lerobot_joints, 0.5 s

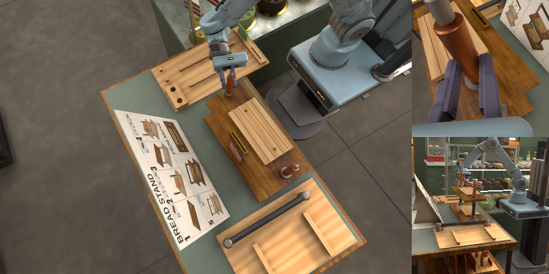R joints 12 34 -9 107 -63 -101 -108, 590 21 237, 33 92 -21, 94 -34 0, 20. Torso joints 523. Base. Camera 798 332 853, -11 -30 -95, -87 48 -5
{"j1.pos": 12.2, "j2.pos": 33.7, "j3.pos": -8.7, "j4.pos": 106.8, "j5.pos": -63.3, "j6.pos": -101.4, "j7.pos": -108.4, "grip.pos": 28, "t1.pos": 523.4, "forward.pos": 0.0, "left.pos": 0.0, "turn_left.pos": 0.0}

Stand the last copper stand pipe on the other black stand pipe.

{"j1.pos": 12.2, "j2.pos": 34.5, "j3.pos": -8.7, "j4.pos": 107.1, "j5.pos": -63.0, "j6.pos": -101.4, "j7.pos": -109.4, "grip.pos": 0, "t1.pos": 523.4, "forward.pos": 0.0, "left.pos": 0.0, "turn_left.pos": 0.0}
